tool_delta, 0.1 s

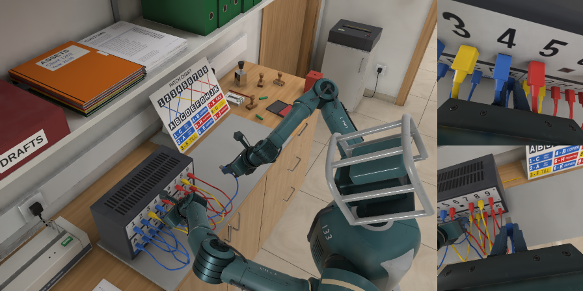R 28 936 935, -56 74 38, 56 0 83, 14. L -189 1067 822, -54 77 35, 55 1 84, 14. Base. Camera 1150, 0 66 75, 100 0 0

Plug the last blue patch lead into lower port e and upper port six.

R501500502500500500486 L508500508500500500486 B500500500
